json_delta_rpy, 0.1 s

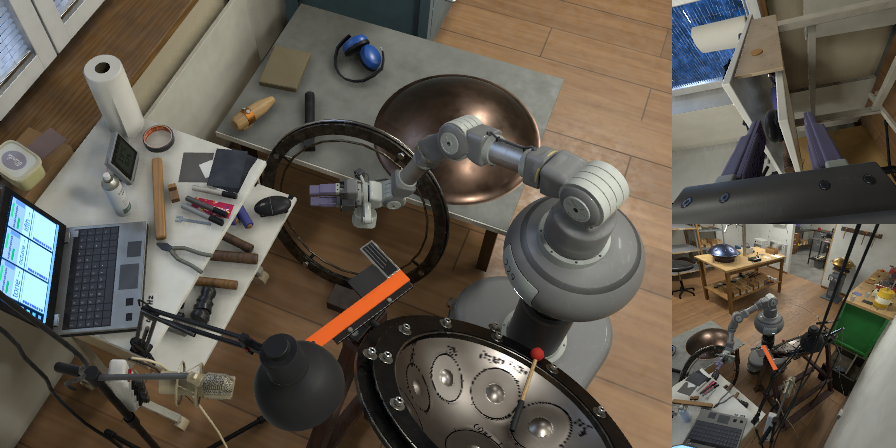R 512 -489 639, 94 -35 0, 0 0 -100, 46. Camera 828 650 2384, -17 -50 -85, -93 36 -3

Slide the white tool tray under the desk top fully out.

{"arm": {"position": {"x": 11.6, "y": -3.9, "z": 1.2}}}
